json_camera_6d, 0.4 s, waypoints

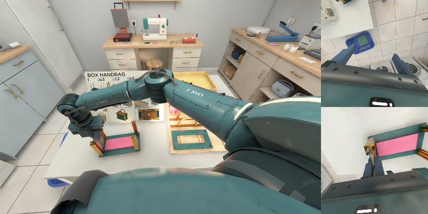R -293 139 532, -1 69 72, 99 -12 12, 7. L -547 18 198, 0 69 72, -39 66 -64, 110. Base. Head -29 46. Camera 580, 0 -70 -72
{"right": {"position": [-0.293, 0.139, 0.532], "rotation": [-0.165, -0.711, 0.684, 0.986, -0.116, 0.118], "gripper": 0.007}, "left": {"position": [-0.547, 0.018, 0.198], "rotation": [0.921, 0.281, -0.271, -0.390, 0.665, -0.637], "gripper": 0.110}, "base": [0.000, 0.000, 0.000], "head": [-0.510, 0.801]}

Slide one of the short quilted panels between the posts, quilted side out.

{"right": {"position": [-0.294, 0.139, 0.533], "rotation": [-0.157, -0.710, 0.686, 0.988, -0.116, 0.106], "gripper": 0.020}, "left": {"position": [-0.547, 0.017, 0.198], "rotation": [0.921, 0.281, -0.271, -0.390, 0.665, -0.637], "gripper": 0.110}, "base": [0.000, 0.000, 0.000], "head": [-0.508, 0.801]}
